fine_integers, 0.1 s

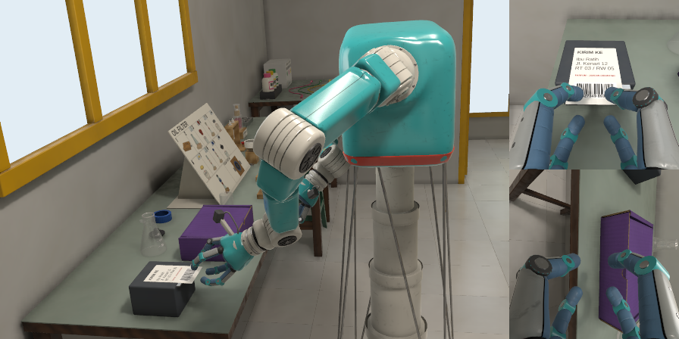R 303 63 78, 69 37 -63, 67 -65 36, 45, tips 0 -29 123, 29 0 123, 0 29 123, -29 0 123. L 429 370 93, 87 -3 -50, 33 -71 62, 36, tips 0 25 123, 25 0 123, 0 -25 123, -25 0 123. Base. Camera 57 1446 685, 20 -93 -31, -98 -19 -8
30340,6263,7838,-25057,-13111,-13537,4490,0,-2907,12332,2920,0,12324,0,2923,12341,-2876,0,12322,42938,36966,9297,22413,9022,12839,3604,0,2464,12309,2489,0,12339,0,-2480,12327,-2520,0,12318,0,0,0

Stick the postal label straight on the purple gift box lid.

30333,6260,7839,-25056,-13111,-13540,4493,0,-2858,12331,2953,0,12333,0,2912,12347,-2820,0,12300,44418,36845,8455,22427,9025,12826,3162,0,2173,12209,1992,0,12190,0,-2039,12177,-2078,0,12167,-14,0,0
